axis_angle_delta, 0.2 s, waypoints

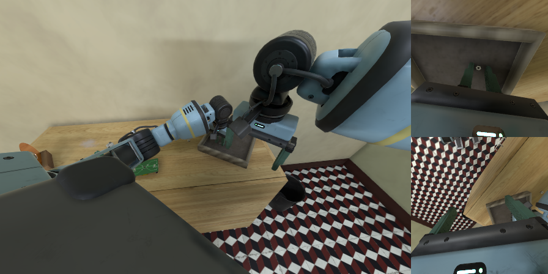R 426 69 1045, 0 0 -100, 0 100 0, 110. L 611 242 827, 13 0 -99, 3 100 0, 25. Camera 182 45 1313, 60 39 -70, 55 -84 0

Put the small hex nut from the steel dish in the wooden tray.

right position: 0.0 0.0 0.0
left position: 0.0 0.0 0.0; rotation: -0.47 -0.86 -0.20 0.2; gripper: 3.1
